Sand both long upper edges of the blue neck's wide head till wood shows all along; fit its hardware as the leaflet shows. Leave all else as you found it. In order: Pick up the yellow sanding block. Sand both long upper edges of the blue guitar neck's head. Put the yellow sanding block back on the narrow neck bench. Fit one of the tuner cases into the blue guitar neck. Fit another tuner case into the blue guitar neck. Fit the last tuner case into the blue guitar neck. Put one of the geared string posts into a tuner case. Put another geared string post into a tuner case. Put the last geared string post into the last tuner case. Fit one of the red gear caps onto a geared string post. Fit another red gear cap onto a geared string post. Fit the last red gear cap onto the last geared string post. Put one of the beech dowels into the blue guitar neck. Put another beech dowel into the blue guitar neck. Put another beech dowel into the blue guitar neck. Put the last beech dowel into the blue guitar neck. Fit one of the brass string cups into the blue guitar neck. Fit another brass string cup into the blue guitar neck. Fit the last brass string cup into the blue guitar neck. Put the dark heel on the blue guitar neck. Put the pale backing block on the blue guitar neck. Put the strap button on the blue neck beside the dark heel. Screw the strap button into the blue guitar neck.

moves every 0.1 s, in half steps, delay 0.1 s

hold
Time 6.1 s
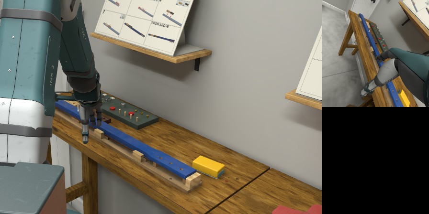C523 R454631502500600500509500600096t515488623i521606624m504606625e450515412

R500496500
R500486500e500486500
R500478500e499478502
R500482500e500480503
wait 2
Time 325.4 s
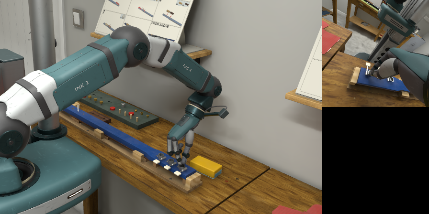C523 R524649494510598484412501453000t515541624i517552625m507544574e484557467

R499512499t501510497i502491497m500500497
R499514499t501503499i501497499m500500497
R499518499t501509498i502491497m500500497
R499522499t503521491i504479490m500500497
R501524499t504533483i506468482m500500497
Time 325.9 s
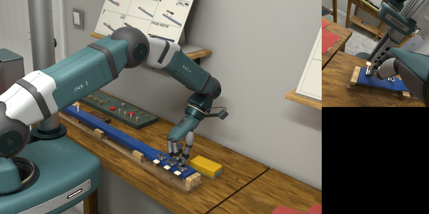C523 R524650494510598484412502453000t515543624i517552626m507544569e484558467

Rt505533482i507467480m500500497
Rt505532482m500500497
Rm500500497
hold
R497514497499502499500m500501498
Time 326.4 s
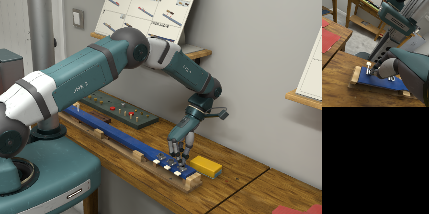C523 R524651494510598484412502453000t514544624i517552625m507544564e484558467

R497498497499506496500
R496490496496518485500
R494488494494538466500i507468481
R494492492494554455500
R497496489496564452500t507531483
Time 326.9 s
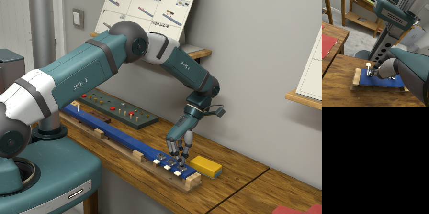C523 R524649493523595478406516470000t513544623i517551625m507545563e481549464

R500498489499568452500
R501496487503572453500
R501496487505576457500
R503496486509578462500t507530483
R504496487512578464500t506524487i506475486m500501498
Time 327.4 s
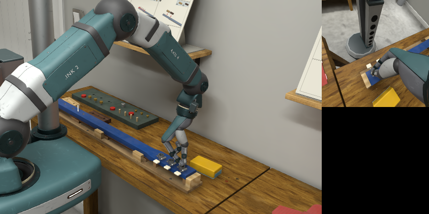C523 R524648490538582458420552529000t512545623i517551625m507545563e475537458

R504494487516580466500t504516492i504482492m500501497
R504494487519582469500t503508496i503490496
R505496486524582473500t502500499i502499500m500501498
R505496486526582476500t502499499i502500500m500499502
R505494486529584478500t501500499m500498504
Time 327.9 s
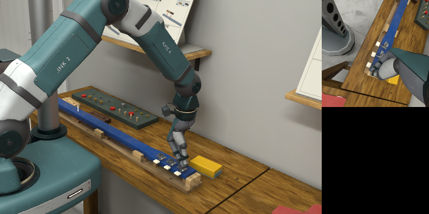C523 R525647486526581447476558578000t514542623i519552626m507546560e471527450

R505492486532582481500m500498506
R504492484536582482500m500499505
R503492483539582485500t502513495i502487495m500500504
R503494480542580488500t503525488i504476487m500500501
R503494480545576491500t500496501i498502501m500500508
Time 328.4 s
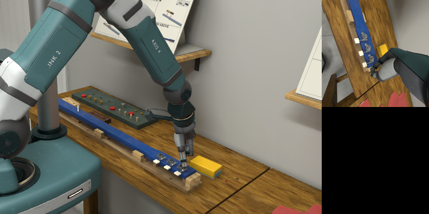C523 R525646483503595468552526581000t514544622i521550625m507544567e466520442

R504494479548572491500i497504502
R503496483542558494500t503493502i501504502
R503498486532542495500
R503498491520524497500i500501500
R501500496t501497500i500497499
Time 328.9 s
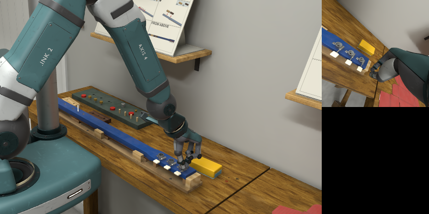C523 R526645480500600498584501555000t514538623i518554627m507544575e464517437

Rt502511495i502483493m500500498
R499500499500500500500t504524489i505471485m500500497
Rt504529485i504470481m500500497
Rt503520491i500480489m500500497
Rt505510495i503485492
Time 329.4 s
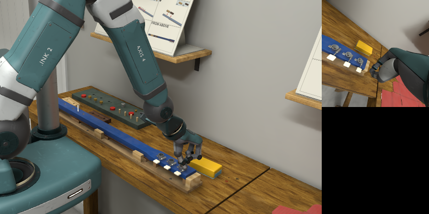C523 R526645480500600500585500553000t509545619i519541621m507544572e464517437

Rt504498501i500513507
Rt499472508i497541511m500499502
Rt501453507i498561507m500499503
Rt501448504i499562500m499500504
Rt504459497
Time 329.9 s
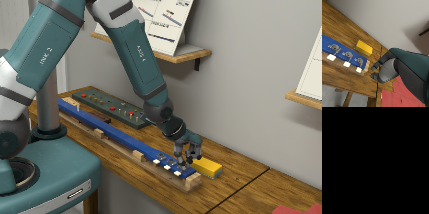C523 R526645480500600500585500553030t509517626i517581629m507543573e464517437

Rt504478496i500517495
Rt504490498i499505498
Ri499501499
hold
Ri499502499
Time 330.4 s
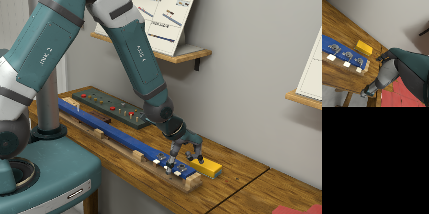C523 R526645480500600500585500553071t514487622i517603625m506544574e464517437

R504502507t501516502i499490501
R512502525500496500500t501518500i499488501
R519502549500494500500t501517497i499489500
R532502576500490500500t500512490i499491492
R540504594500488500500t501511484i500490486
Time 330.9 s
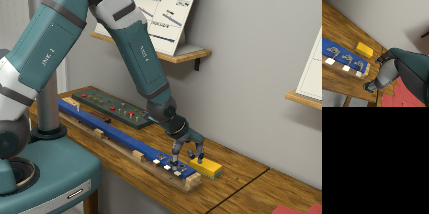C523 R530645489500600500583500556043t515508620i515588624m506544574e467520442

R543506605500488500500t501510486i501490483
R543504608500488500500t501512492i501491489
R543504605501490499500t501511497i501490495
R537504591501492499500t501510499i501490499
R528502569501494499500i501494499
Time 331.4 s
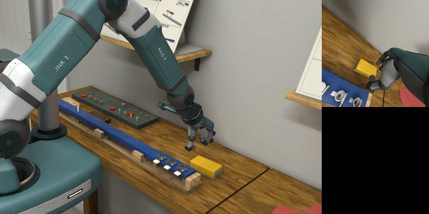C523 R540647513500600499577501564020t517523607i516573608m506544574e473531454

R515500545t500502500
R506500520501498499500t500497499i501496498m501500499
Rt500496500i500498500m501500500
Rt500501500i500498501
Rt500506499i500495499m500500499
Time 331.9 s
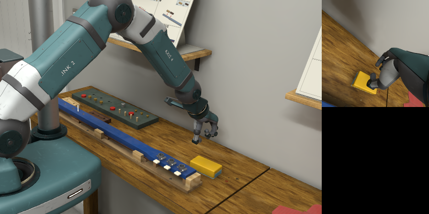C523 R543647520500600500575500566015t517525606i517567607m507544574e475534456

Rt500502500i500499500m499500500
Rt501504499i501496499m500500499 B498500500
Rt500499501i499502501m500500501 B489500500
Ri500502501 B475500500
B460500500
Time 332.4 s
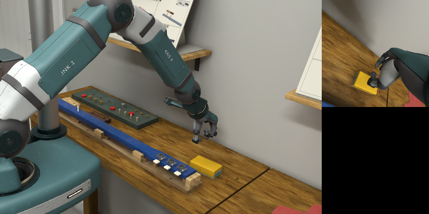C523 R540647523500600500575500566010t517528606i518565608m506544574e472534459

R496498504i500501500 B448500500
B440500499
B437500499
R500500500 B438500499
B443500500
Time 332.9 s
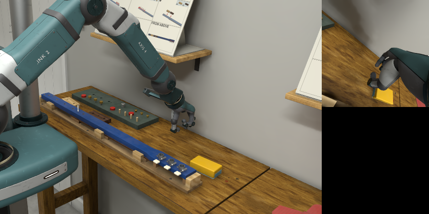C523 R521647542500600500575500566012t517528607i518566608m506544574e451534480

B452500500
B465500500
B480500500
B493500503
B500500513
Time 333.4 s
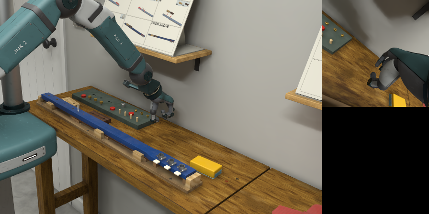C523 R508647555500600500575500566012t517528607i518566608m506544574e440534491

B501500528
R497500503 B501500544
R496500504 B500500557
B500500567
B500500573
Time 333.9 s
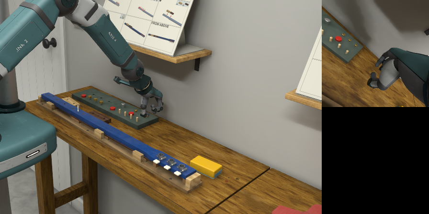C523 R491647575500600500564500577012t517528607i518566608m506544574e434535500

R498498501 B500500577
B500500578
B500500574
B500500567
B500500558
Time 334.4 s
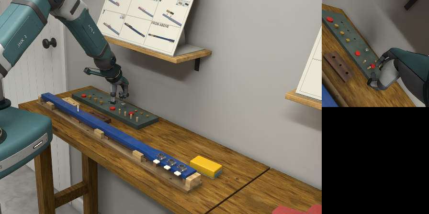C523 R457647600500600500542500591012t517528607i518566608m506544574e421535513

R499500498 B500500546
B500500532
R501500497 B500500516
R504500499
hold
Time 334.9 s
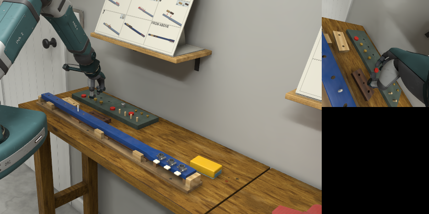C523 R442647607500600500532500595012t517528607i518566608m506544574e415534517

hold
hold
E496500
E477500
E445500
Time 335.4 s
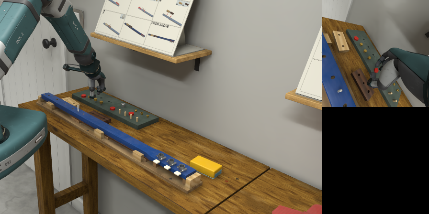C523 R443647607500600500532500595012t517528607i518566608m506544574e416535517

E413500
E394500
E395500
E418500
hold
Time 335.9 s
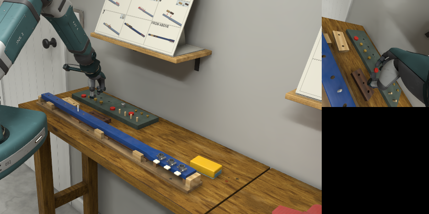C523 R443647607500600500533500595012t517528607i518566608m506544574e416535517

hold
hold
hold
hold
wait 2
R504508514
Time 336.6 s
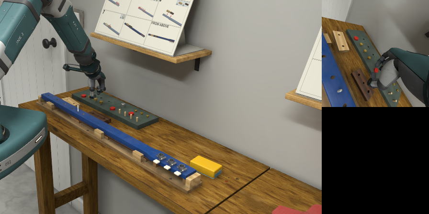C523 R443647607500600500533500595012t517528607i518566608m506544574e416535517

R510516528
R519530548
R525538562
R527542569
R525538565
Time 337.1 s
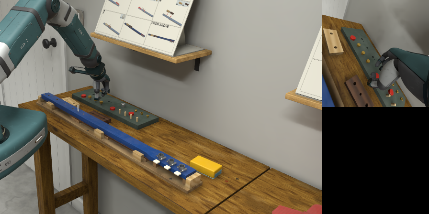C523 R448655621500600499533501595012t517528607i518566608m506544574e419547525

R511530547
R500522527
R495512512
hold
hold
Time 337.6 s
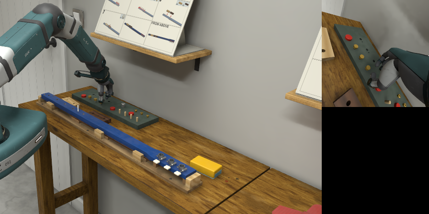C523 R449659626500600500532500595012t517528607i518566608m506544574e419556529

hold
R486502504500498500500
R474506509500496500500
R476516509500496500500
R488520505
R496516502
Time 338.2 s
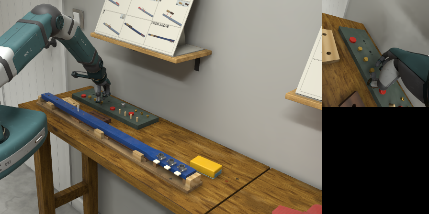C523 R445662628500600500530500595012t517528607i518566608m506544574e418558531

hold
hold
Rt500505500i500495500
hold
hold
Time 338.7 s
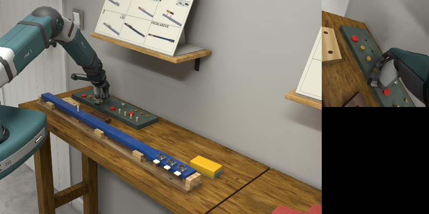C523 R444663628500600500530500595006t517531607i518562608m506544574e418559531

Ri501495500
Rt500502500i500495500
Ri500495500
Rt500499499i500500499
Rt501501498i501498498m500500498
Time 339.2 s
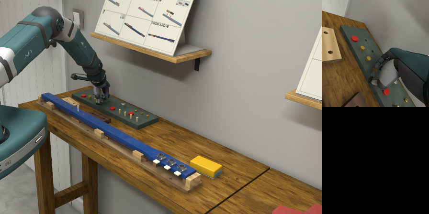C523 R444663628500600500530500595003t517532607i518558608m506544574e418559531

Rt501503498i501497498m500500497
Rm500500497
Rt500504499i500496499m500500497
Rm500500497
Rm500500497
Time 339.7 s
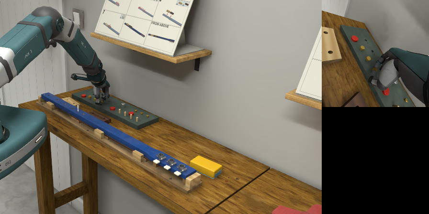C523 R444663628500600500530500595002t518533606i518558608m506544570e418559531

R501496499i501495498m500500497
R501480499m500500497
R500460497
R506448487m500500497
R515450471500504500500
